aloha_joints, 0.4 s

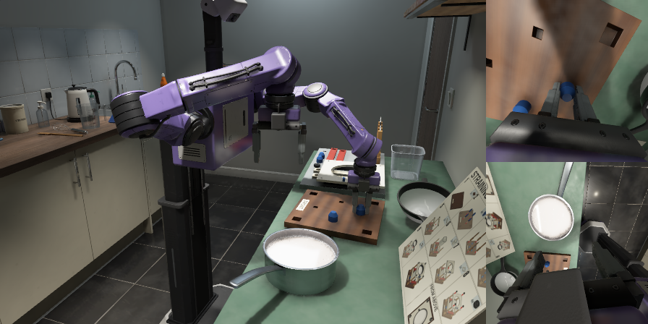R joints 154 72 50 113 67 131 -117, 409 -345 303, 0 0 -100, -96 -29 0, 94. L joints 98 1 60 60 -43 -82 -5, 575 -8 45, 0 0 -100, 99 16 0, 28. Torso joints 765. Base. Camera 684 -1131 578, -40 86 -32, 91 42 -2
[1.719, 0.017, 1.049, 1.041, -0.747, -1.439, -0.090, 0.30, 2.688, 1.261, 0.867, 1.964, 1.161, 2.280, -2.050, 1.00, 0.765, 0.000, 0.000, 0.000]

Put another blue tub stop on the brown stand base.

[1.698, 0.005, 1.043, 1.017, -0.754, -1.428, -0.102, 0.00, 2.684, 1.257, 0.867, 1.958, 1.164, 2.276, -2.051, 1.00, 0.765, 0.000, 0.000, 0.000]
